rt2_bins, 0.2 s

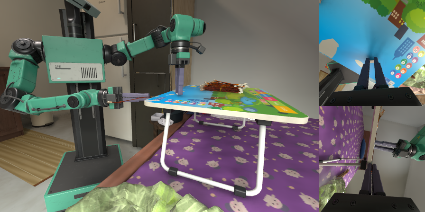R 446 257 741, 51 86 6, -10 -1 99, 2. L 452 386 758, 0 1 -100, 100 -7 0, 12. Camera 962 119 835, -91 33 -23, 34 94 0

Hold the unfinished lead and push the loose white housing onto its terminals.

0 128 128 129 128 128 128 255 129 103 128 128 128 128 254
